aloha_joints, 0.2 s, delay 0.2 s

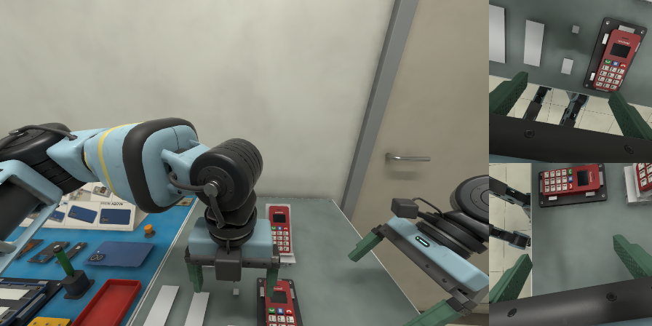R joints 127 42 -84 95 123 -82 -63, 501 -120 119, -26 50 -83, 89 46 0, 109. L joints 146 36 -91 123 -68 90 -74, 392 118 143, 0 0 -100, 33 -95 0, 108. Torso joints 298. Base. Head 22 22. Camera 233 35 434, 86 35 -38, 37 -93 0
[2.550, 0.628, -1.588, 2.147, -1.193, 1.579, -1.292, 0.99, 2.216, 0.726, -1.464, 1.656, 2.153, -1.436, -1.107, 0.99, 0.298, 0.000, 0.000, 0.000, 0.383, 0.385]

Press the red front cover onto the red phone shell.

done
